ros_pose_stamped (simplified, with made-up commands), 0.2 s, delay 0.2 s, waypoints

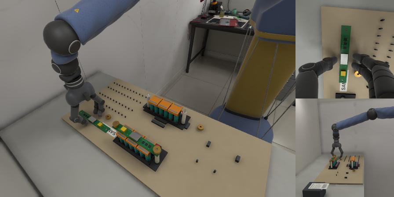R 894 -755 40, 0 1 -100, -99 13 1, 42, tips 0 -32 176, 15 32 178, -15 31 178. Base. Camera 1147 -312 529, -64 -37 -67, -46 88 -5
pose: {position: {x: 0.8937, y: -0.7550, z: 0.0402}, orientation: {x: -0.658, y: 0.753, z: 0.004, w: 0.001}}
gripper: {position: 0.0415}
thumb: {thumb_x: 0.0000, thumb_y: -0.0324, thumb_z: 0.1764}
index: {index_x: 0.0152, index_y: 0.0318, index_z: 0.1780}
middle: {middle_x: -0.0152, middle_y: 0.0315, middle_z: 0.1782}
base: {forward: 0.0000, left: 0.0000, turn_left: 0.000}

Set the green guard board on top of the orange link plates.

pose: {position: {x: 0.8932, y: -0.7551, z: 0.0349}, orientation: {x: -0.658, y: 0.753, z: 0.005, w: 0.001}}
gripper: {position: 0.0395}
thumb: {thumb_x: 0.0000, thumb_y: -0.0324, thumb_z: 0.1773}
index: {index_x: 0.0152, index_y: 0.0299, index_z: 0.1782}
middle: {middle_x: -0.0152, middle_y: 0.0305, middle_z: 0.1782}
base: {forward: 0.0000, left: 0.0001, turn_left: 0.000}
